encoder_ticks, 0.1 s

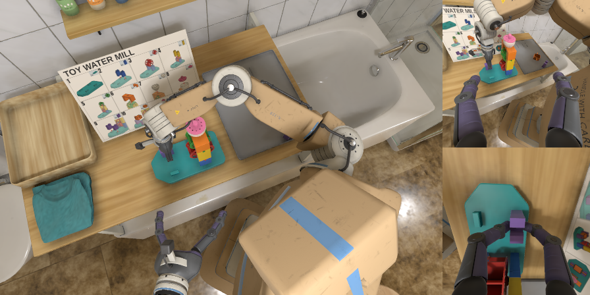R joints 107 8 -126 70 -57 23 -161, 498 -164 910, 7 5 -100, 73 -68 2, 15, tips 0 -15 145, 0 16 146. L joints 98 32 -40 144 -74 5 -115, 275 15 1214, 25 -82 -52, -89 -40 21, 126, tips 0 75 146, 0 -74 147. Torso joints 505. Base. Camera 185 41 1880, 14 -29 -95, -90 -43 0
3263,2136,610,2847,1397,2309,213,15,0,-15,145,0,16,146,3168,2410,1592,3681,1209,2107,738,126,0,75,146,0,-74,147,505,0,0,2048

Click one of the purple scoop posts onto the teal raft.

3255,2136,608,2845,1402,2304,213,0,0,16,126,0,-29,115,3168,2410,1591,3681,1209,2107,737,126,0,75,146,0,-74,147,505,0,0,2048
